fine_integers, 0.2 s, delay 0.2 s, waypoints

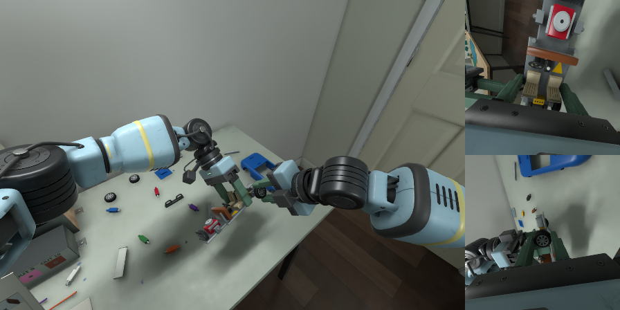R 496 -75 157, 46 54 -70, -45 -54 -71, 33. L 500 -13 110, -46 -54 -71, 47 53 -70, 75. Base. Head 0 42. Camera 170 0 574, 74 0 -67, 0 -100 0
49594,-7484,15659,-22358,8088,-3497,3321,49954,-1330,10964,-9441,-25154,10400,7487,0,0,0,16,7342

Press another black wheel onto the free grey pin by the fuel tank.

49788,-6967,15003,-22359,8084,-3491,30,49926,-1358,11105,-9478,-25131,10408,6493,51,18,5,11,7341
